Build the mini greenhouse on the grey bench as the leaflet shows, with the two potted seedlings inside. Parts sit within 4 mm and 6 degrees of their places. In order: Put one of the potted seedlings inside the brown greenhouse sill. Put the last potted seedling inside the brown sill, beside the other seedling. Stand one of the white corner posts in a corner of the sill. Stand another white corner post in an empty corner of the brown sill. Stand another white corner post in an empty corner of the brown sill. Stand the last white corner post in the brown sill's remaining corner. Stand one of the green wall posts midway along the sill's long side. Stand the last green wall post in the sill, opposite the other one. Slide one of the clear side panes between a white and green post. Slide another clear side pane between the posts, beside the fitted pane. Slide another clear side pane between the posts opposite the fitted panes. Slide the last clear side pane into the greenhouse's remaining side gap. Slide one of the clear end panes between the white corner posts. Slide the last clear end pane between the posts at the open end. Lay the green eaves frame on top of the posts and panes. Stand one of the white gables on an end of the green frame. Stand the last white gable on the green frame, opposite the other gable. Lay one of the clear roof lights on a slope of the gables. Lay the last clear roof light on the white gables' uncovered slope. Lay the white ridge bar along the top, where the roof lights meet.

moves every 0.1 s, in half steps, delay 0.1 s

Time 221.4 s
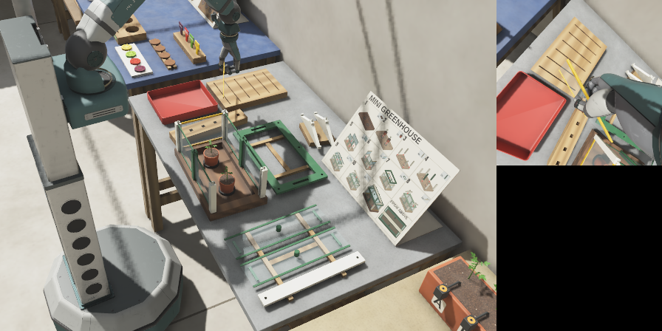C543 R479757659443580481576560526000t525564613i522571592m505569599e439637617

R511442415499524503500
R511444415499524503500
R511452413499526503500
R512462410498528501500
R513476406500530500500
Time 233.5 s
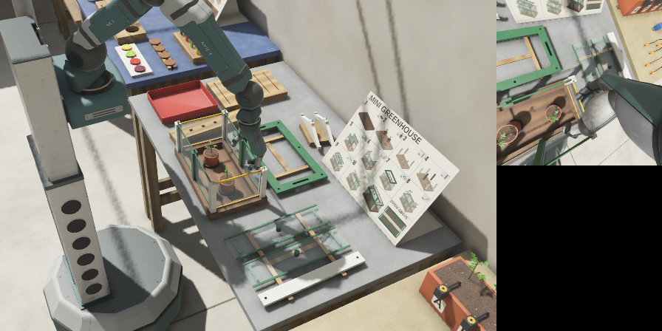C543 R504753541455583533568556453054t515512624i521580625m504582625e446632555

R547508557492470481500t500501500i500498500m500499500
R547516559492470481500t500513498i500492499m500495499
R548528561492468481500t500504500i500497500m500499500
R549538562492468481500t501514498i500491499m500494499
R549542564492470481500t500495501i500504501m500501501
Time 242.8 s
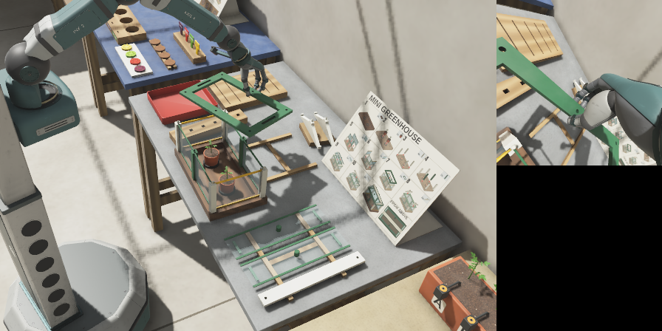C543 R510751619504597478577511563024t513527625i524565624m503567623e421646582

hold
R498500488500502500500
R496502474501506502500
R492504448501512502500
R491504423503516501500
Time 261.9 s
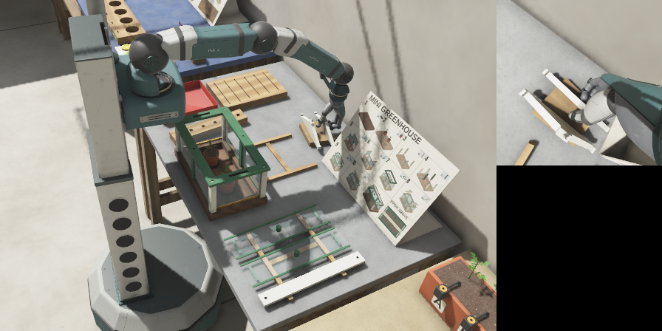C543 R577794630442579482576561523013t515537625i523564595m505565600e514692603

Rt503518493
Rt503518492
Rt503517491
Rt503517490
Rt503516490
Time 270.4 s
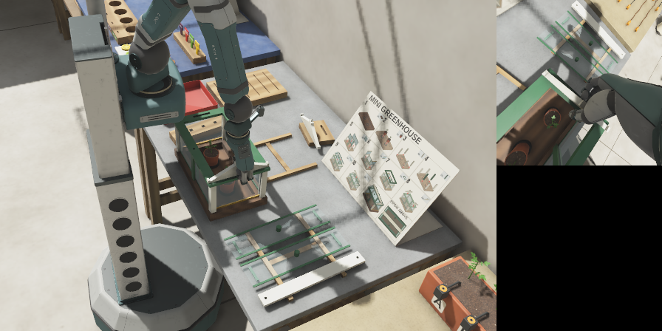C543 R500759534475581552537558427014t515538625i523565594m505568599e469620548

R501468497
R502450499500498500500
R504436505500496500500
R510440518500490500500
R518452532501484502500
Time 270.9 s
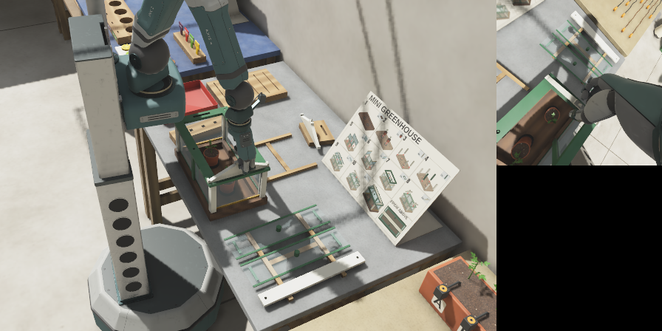C543 R500747534475582552539557428014t515538625i523565594m505568599e461614554

R529478547501474502500
R535500560501468502500
R540516569501464502500
R543522572500462500500
R544526574500462500500
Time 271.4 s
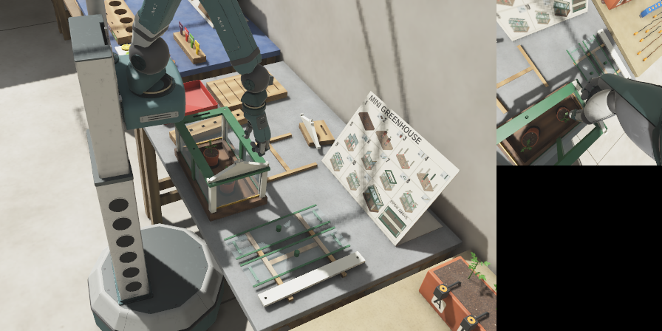C543 R509744549460581543556558442014t515538625i523565594m505568599e462613561

R546526574500462500500
R546528576500464500500
R549528579500464500500
R550530581500464500500
R553530582500464500500
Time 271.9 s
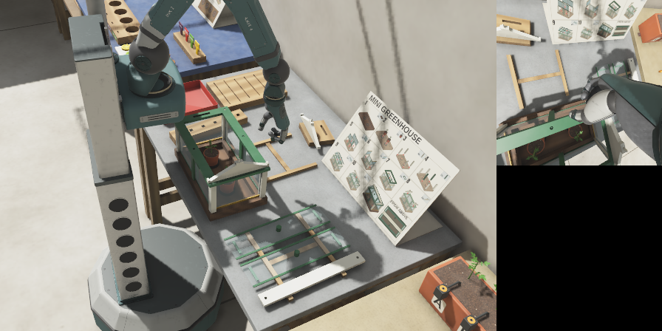C543 R521751568448581526573559464014t515538625i523565594m505568599e475618568

R554530582500464500500
R554530582500466500500
R554530582500468500500
R556530581500470500500
R558532580500470500500
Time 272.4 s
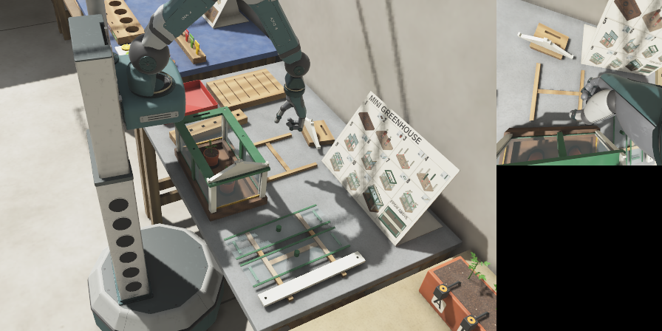C543 R535759589441580508579560489014t515538625i523565594m505568599e489628579

R556532579500472500500
R556530579499474498500
R558530580499474498500
R558530580500476500500
R558530578500478500500
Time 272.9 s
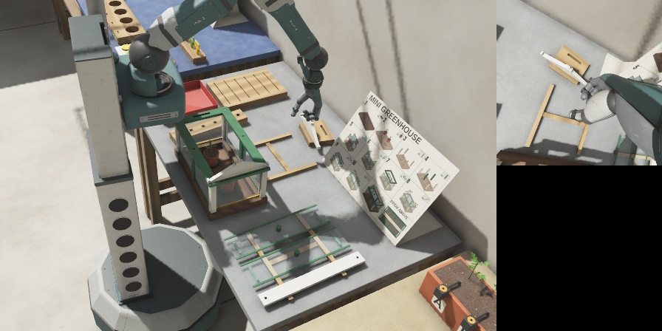C543 R551767610440580492579560510014t515538625i523565594m505568599e500642591

R553528571499480498500
R547524563501482497500
R533518544501488497500
R521510527500492500500
R510504512
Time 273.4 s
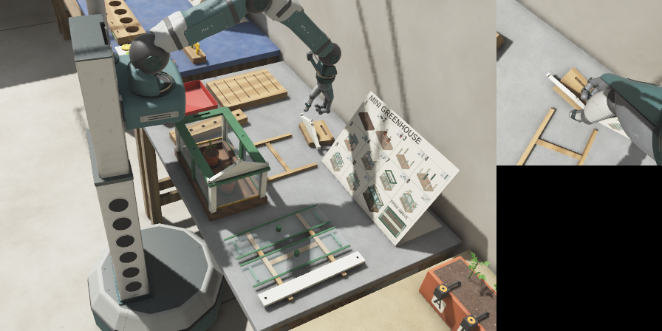C543 R563773626442580483576560523014t515538625i523565594m505568599e507658601

hold
hold
hold
R500506500
R500512500
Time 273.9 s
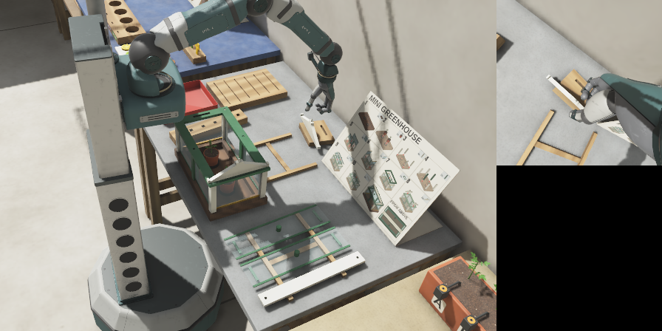C543 R564773627442580482576561523014t515538625i523565594m505568599e508660602

R499516498
R497518499
R497518499
R498516501
R500510500
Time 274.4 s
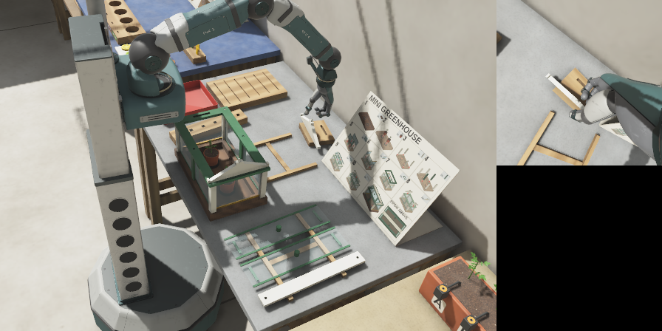C543 R563778627442580482576561523014t515538625i523565594m505568599e509662602

hold
hold
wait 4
R500504500
R503514501
R503530501
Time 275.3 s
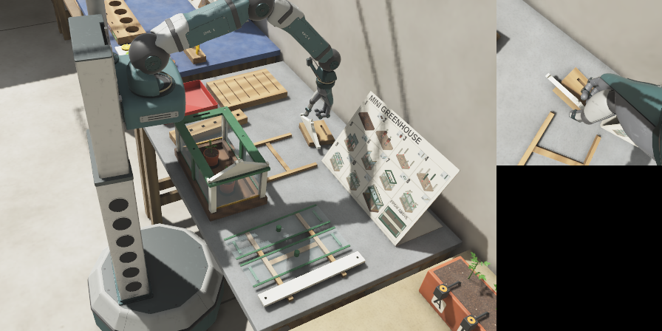C543 R564779627442580482576560523014t515538625i523565594m505568599e509663602

R501546502500502500500
R501552502
R500550500
R499538498
R497524499
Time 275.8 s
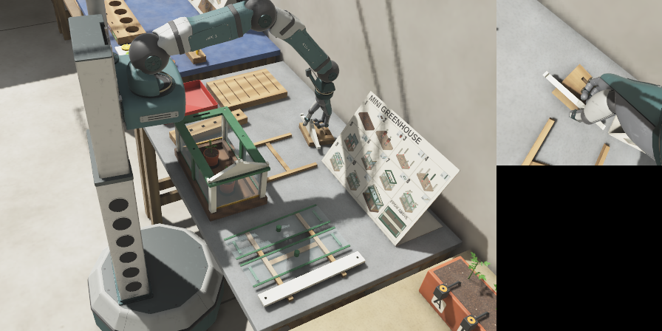C543 R564792627442579483576561522014t515538625i523565594m505568599e511672603

R496510499
R495504497
hold
hold
R498500501
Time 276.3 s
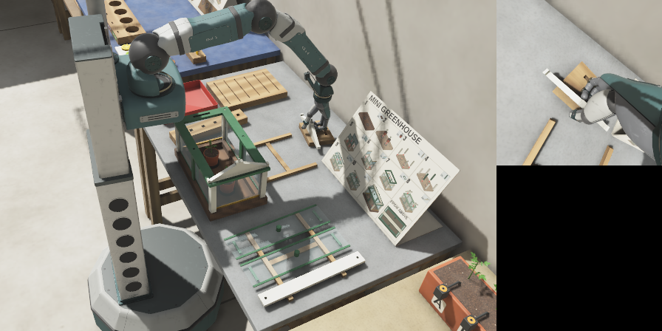C543 R563794627442580483576560523014t515538625i523565594m505568599e512674603

hold
hold
hold
Rt502511496
Rt503518493
Rt503518492
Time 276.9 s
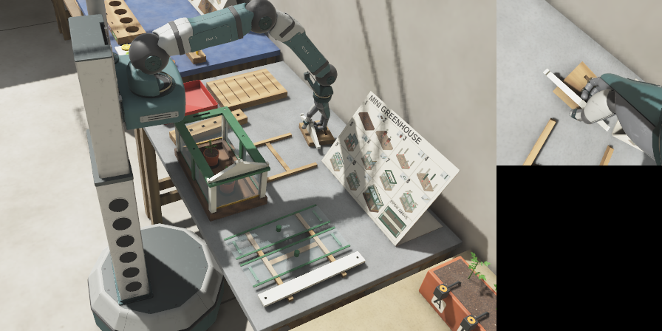C543 R563794627442580483576560523008t516544623i523565594m505568599e512674603

Rt503517491
Rt503516490i500499500
Rt503516490
Rt502516490
Rm500499500
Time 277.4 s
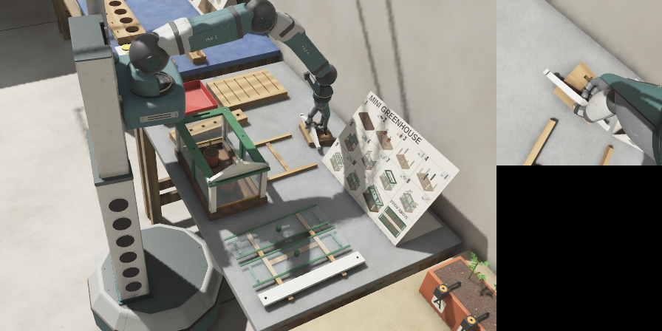C543 R563794627442580483576560522000t518553618i523567594m505570598e512674603

Rt501515490
hold
hold
hold
R500496500
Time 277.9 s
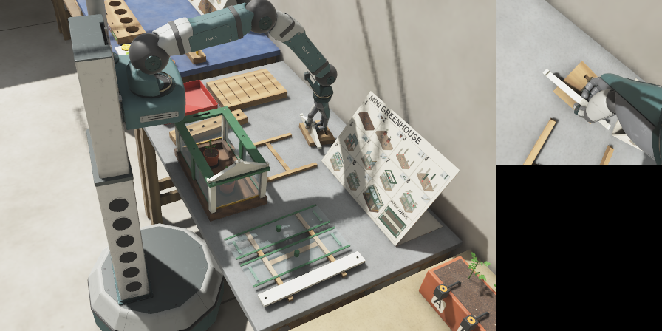C543 R563794627442580483576561522000t517554617i523567593m505570598e512674603

R500488500
R497474499500498500500
R492458496500496500500
R477444493500488500500
R460434487500480500500
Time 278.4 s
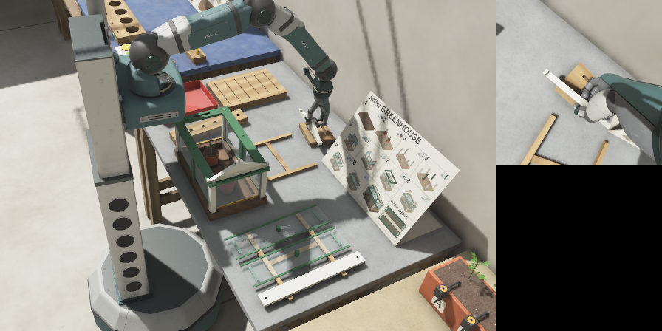C543 R562787626443580482576560524000t517554617i523567593m505570597e511669603

R444434480500472500500
R429434474500466500500
R424436471500462500500
R424436471499462503500
R424438471499462503500
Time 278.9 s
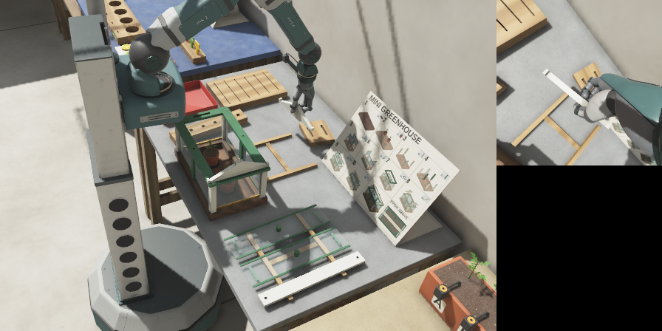C543 R545770620452581466566559546000t517554617i523567593m505570597e500646600

R424438471499462503500
R427438472499460503500
R429440474499462503500
R434444476499464503500
R443450478499468503500
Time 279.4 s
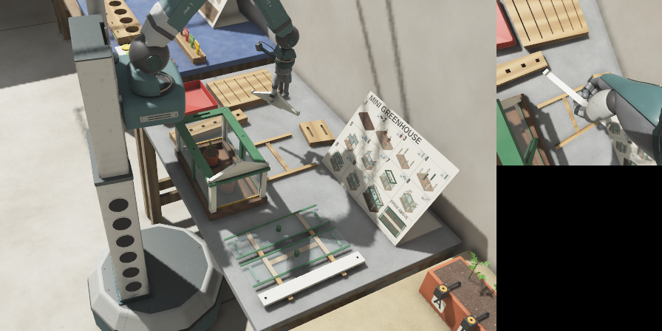C543 R525753612466580451546560566000t517554617i523567593m505570597e484627596

R459466483499478503500
R476480491501488502500
R491492497500494500500
hold
hold
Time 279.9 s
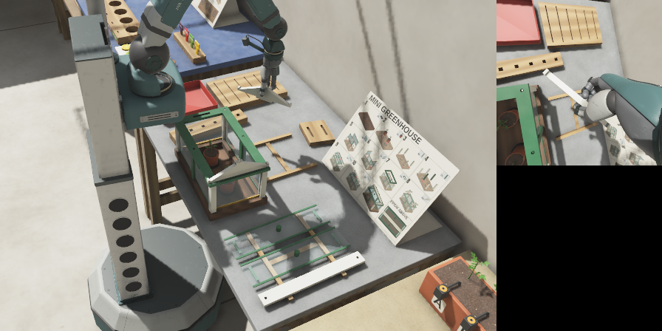C543 R518747609474580446536560572000t517554617i523567593m505570597e473619592

hold
B496500501
B484500504
R497498499 B469500507
R492496496500500500500 B456500510
R493496498 B449499512
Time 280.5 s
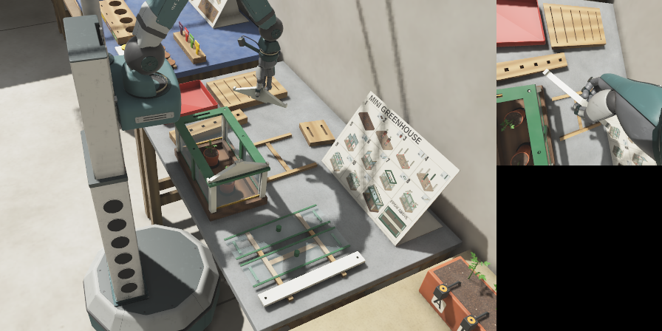C543 R512747608474580446534560572000t517554617i523567593m505570597e467619591

B448499512
B454500509
R502500499 B466500506
B482500505
hold
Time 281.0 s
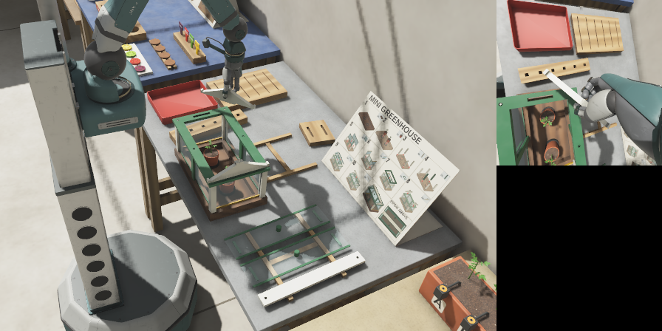C543 R486746603476580445532560573000t517554617i523567593m505570597e443619584

hold
hold
hold
hold
hold
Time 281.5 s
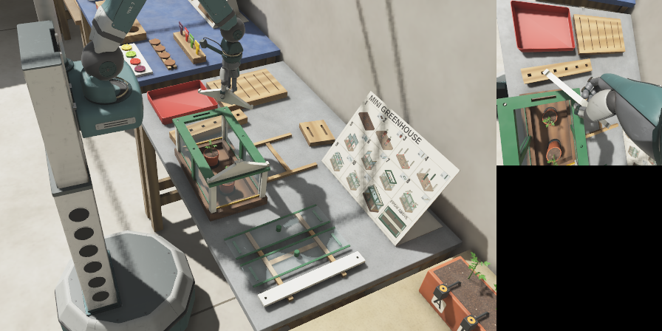C543 R485747603476580445532560573000t517554617i523567593m505570597e442619584

hold
hold
hold
R495500497500494500500
R488502495500486500500
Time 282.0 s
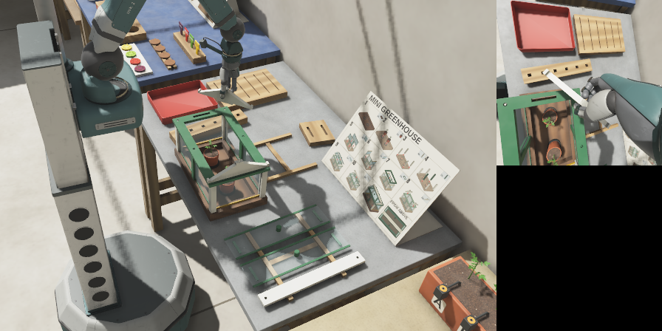C543 R485747603476580445532560573000t517554617i523567593m505570597e442619584

R477502493500472500500
R467504489500458500500
R460506485500446500500
R455508484500440500500
R456508486500438500500
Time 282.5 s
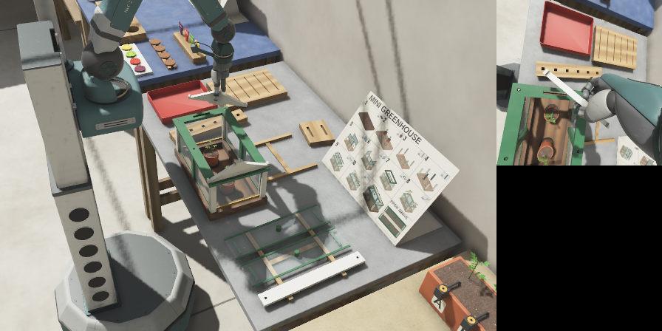C543 R479748600495580440507560580000t517554617i523567593m505570597e438617583

R458510486500438500500
R465514490498448501500
R473520494499460503500
R484522496500476500500
R493520498500490500500
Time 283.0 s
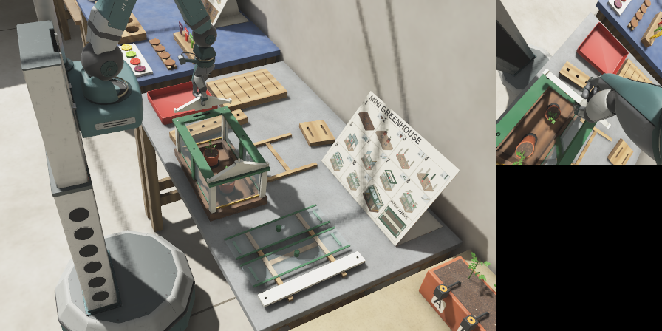C543 R470751597524580445467560573000t517554617i523567593m505570597e433615584

R497512499500496500500
hold
hold
hold
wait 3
R500500500500502500500
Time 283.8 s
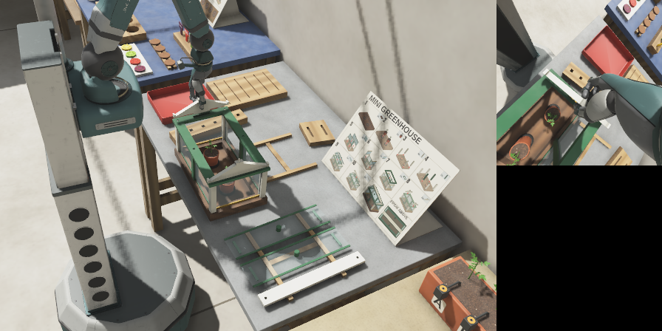C543 R469754597527580446464560571000t517554617i523567593m505570597e435616585

R501502497500504500500
R501504497500506500500
R501508497
R499510498501502497500
R500510500
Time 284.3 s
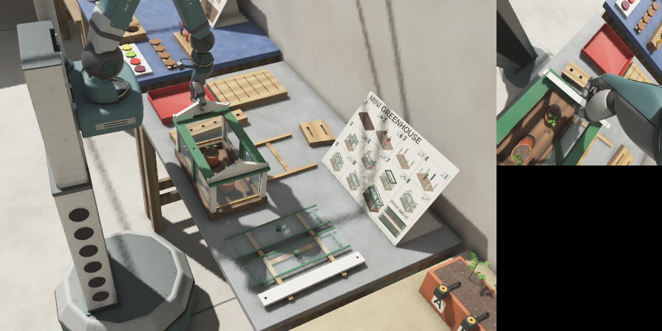C543 R469756597526580446466560572000t517554617i523567593m505570597e436617585

R500510500500500500500
R500510500
R500510500
R498508501
R498506501
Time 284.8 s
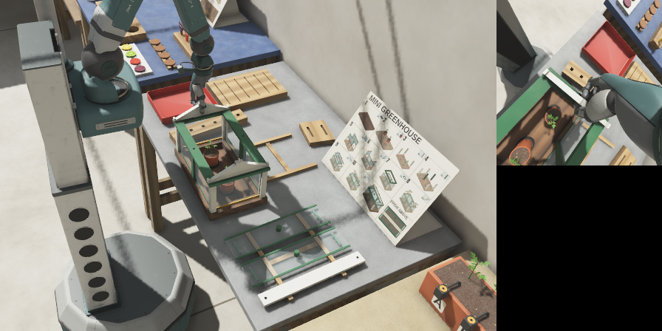C543 R469758597526580446467560573000t517554617i523567593m505570597e438618587

hold
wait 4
Rt503484507i500499500m500499500
Rt502481507
Rt503481507
Rt505488504i500501500m500501500
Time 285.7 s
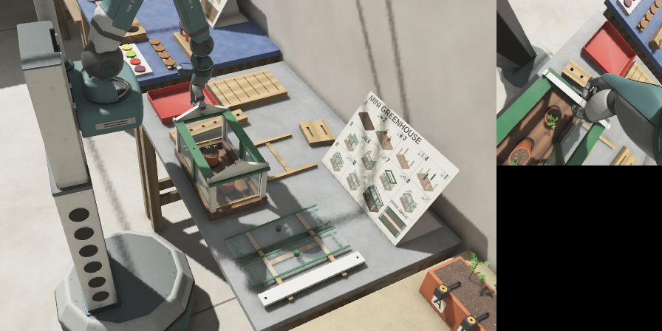C543 R469759597526580446467560573009t519544622i523566593m505569598e439619587

Rt503499501
Rt501504499
Rt500506498
hold
Rt498503500
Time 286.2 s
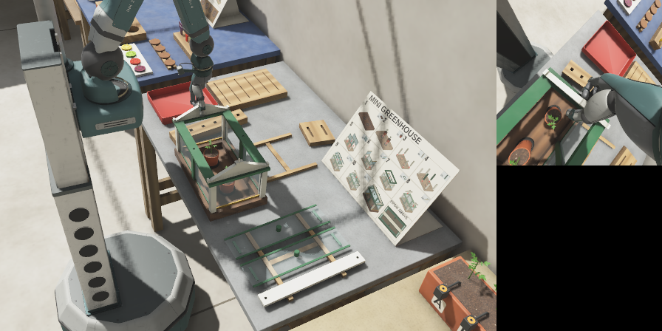C543 R469759597526580446467560573015t522538624i523567593m505570598e439619587

Rt497502500
hold
Rt498501500
Rt497500500
R501498502
R501494502
R499484503t499500500
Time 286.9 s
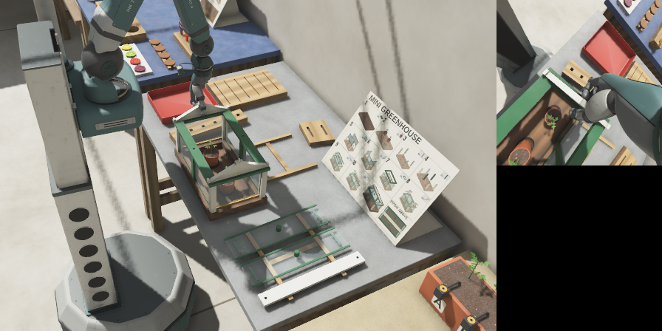C543 R469759597526580446467560573013t517541624i523567593m505570598e439618587

R499472503
R500454500500502500500t499501500
R504440499500504500500
R517438493501514497500
R533446486503526495500
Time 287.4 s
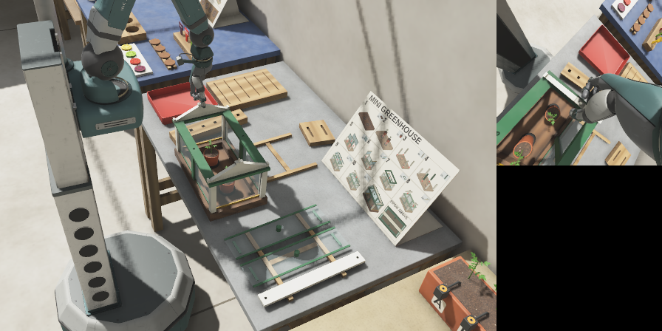C543 R469749597526580446468560573012t516541624i523567593m505570598e431614582

R553470475504540492500
R569496466506552492500
R581516456507558489500
R585528451509560487500
R588534446509560487500
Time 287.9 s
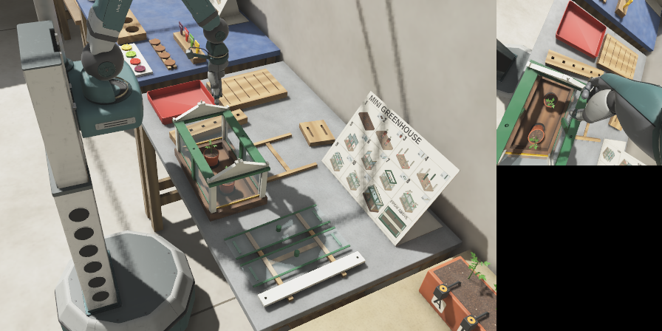C543 R483743590509581443503557582012t516541624i523567593m505570598e432613576

R589534443509560487500
R591532443510558486500
R589530443510554484500
R587530442510550484500
R584530441509548487500
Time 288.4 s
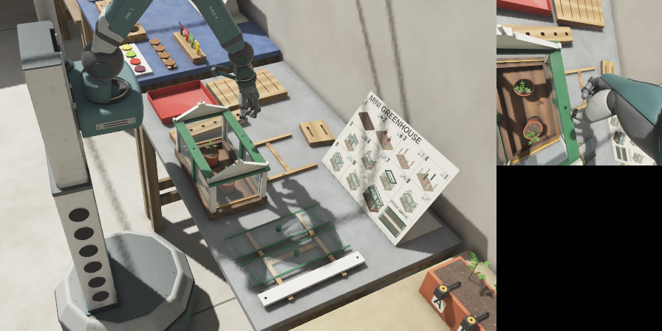C543 R506752576488586451552547571012t516542624i523567593m505570598e449621572

R581532437509546487500
R576536435509544487500
R573538431508544485500
R570540428508542485500
R569542424508542485500
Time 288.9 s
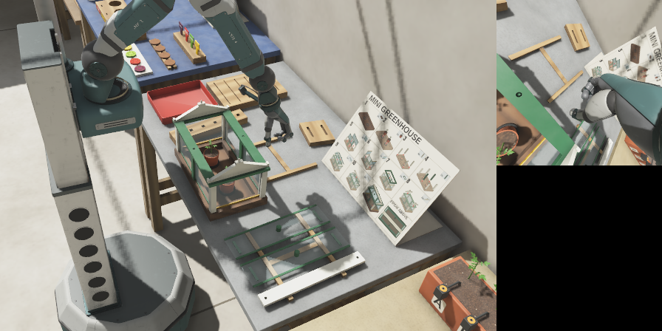C543 R527761560480592466583535544012t516542624i523567593m505570598e463632563

R567542425509540487500
R567540425509540487500
R566540423510538484500
R566540423510538484500
R564538424510536484500
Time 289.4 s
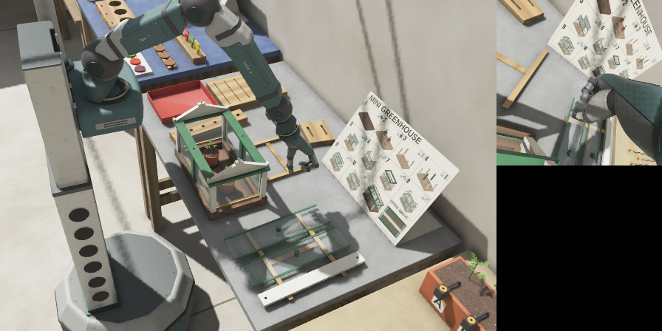C543 R545772540480596482597522512012t516542624i523567593m505570598e473646552

R562538422510534484500
R559536421508534485500
R552532425508530485500
R541528437507526487500
R528520454505518490500
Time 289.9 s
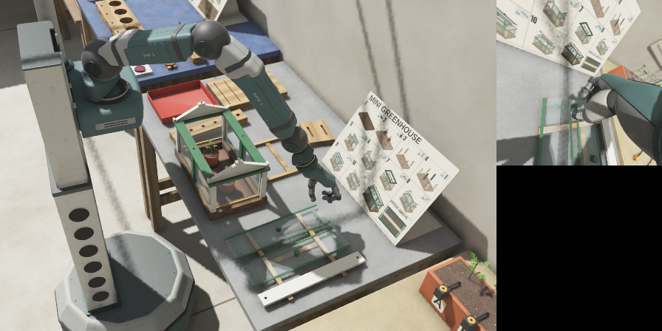C543 R562781520489599495598510482012t516542624i523567593m505570598e479663542

R516512472502510493500
R507506487
hold
R500500500499500498500
R500500500
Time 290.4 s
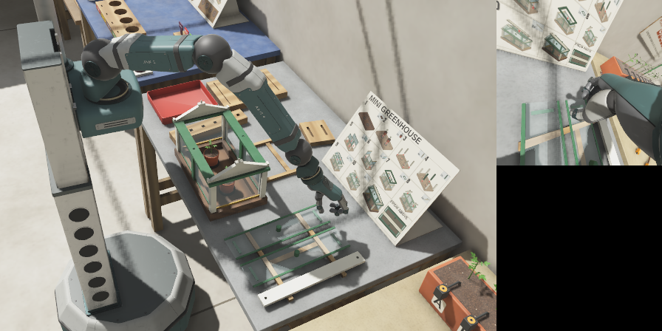C543 R566784514493600499596506473012t516542624i523567593m505570598e480669539

hold
B499500499
B494500489
B484500471
R496498495 B476501456
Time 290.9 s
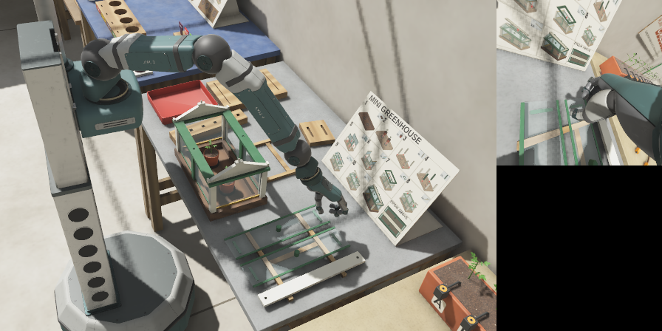C543 R565784512494600498596506472012t516542624i523567593m505570598e479668537

B473501451
B477501459
B486500476
R503502503
R503502503
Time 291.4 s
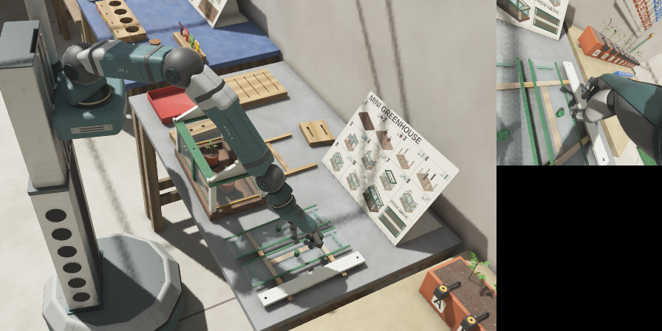C543 R544784482494600500591505458012t516542624i523567593m505570598e464668521

hold
hold
hold
hold
hold
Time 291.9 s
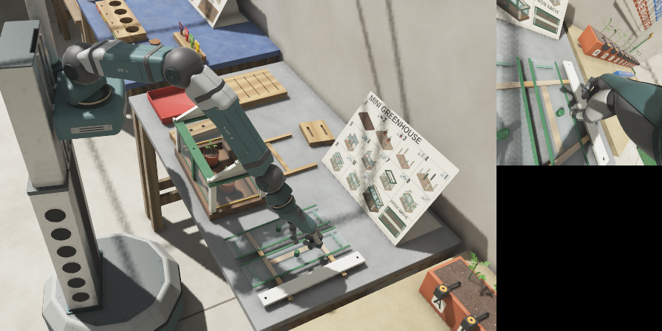C543 R545784483494600499591505458012t516542624i523567593m505570598e464668521

Rt499498500i500500503
Rt499487503i499505518m500503507
Rt499469503i499519529m500513518
Rt500456500i499534525m500523522
Rt500459496i499529512m499528518
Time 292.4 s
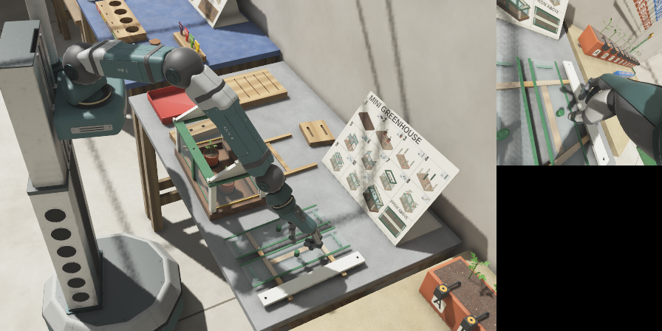C543 R545784483494600499591505458031t515529627i522574613m505575607e464668521

hold
Rt500488497i500506499
Rm500506501
hold
hold
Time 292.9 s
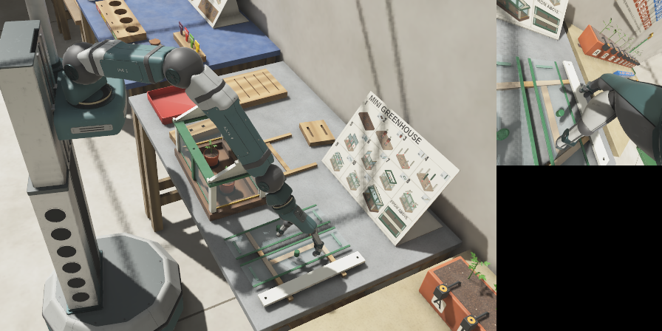C543 R545784483494600499591505458096t515488623i521605624m504605625e464668521

hold
R501504502t500512501i500494501m500493500
R501510504502502499500t500517501i500488501m500488500
R502514506504504499500t500515501i500488501m500488500
R504516507503504497500t500513500i500492499m500488500
R504516505501504497500t500514500i500492499m500488500
